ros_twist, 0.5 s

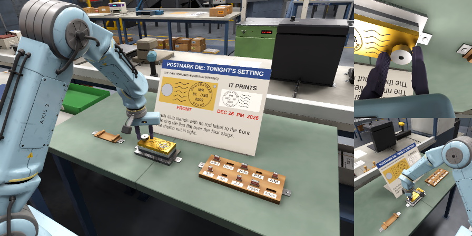R 523 9 66, -1 0 -100, -49 87 0, 34. Base. Camera -10 -473 542, 74 45 -51, 49 -87 -6

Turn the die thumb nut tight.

twist: {linear: {x: -0.016, y: -0.026, z: 0.000}, angular: {x: 0.02, y: -0.01, z: 2.11}}
gripper: {position: 0.034}
cmd_vel: {linear: {x: 0.000, y: 0.000}, angular: {z: 0.000}}
